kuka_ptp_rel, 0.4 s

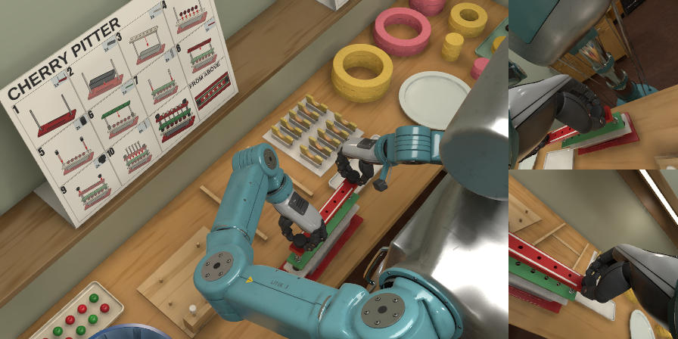R joints -3 31 -34 129 -4 -82 50, 337 -188 180, 1 1 -100, 99 -10 1, 22, tips 15 27 124, 24 64 125, 6 65 126. L joints 59 10 -83 72 96 -88 -102, 325 15 180, 0 -1 -100, 95 32 -1, 23, tips 15 -27 124, 24 -65 125, 6 -64 126. Torso joints 548. Base. Camera -44 588 1383, 38 -44 -82, -76 -65 0

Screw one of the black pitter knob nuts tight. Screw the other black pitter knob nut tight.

R: PTP_REL {A1 0.33, A2 1.98, A3 0.02, A4 0.16, A5 2.91, A6 2.39, A7 -2.28}
R: GRIP(26.4)
R: SET_thumb({thumb_x -0.8, thumb_y -16.6, thumb_z 4.1})
R: SET_index({index_x 1.3, index_y 7.9, index_z 2.1})
R: SET_middle({middle_x 0.2, middle_y 11.5, middle_z 3.5})
L: PTP_REL {A1 -0.63, A2 1.38, A3 0.69, A4 1.70, A5 -0.49, A6 1.94, A7 3.58}
L: GRIP(27.5)
L: SET_thumb({thumb_x 0.8, thumb_y 12.1, thumb_z 2.3})
L: SET_index({index_x 0.8, index_y -6.4, index_z 1.4})
L: SET_middle({middle_x 0.1, middle_y -9.7, middle_z 3.4})
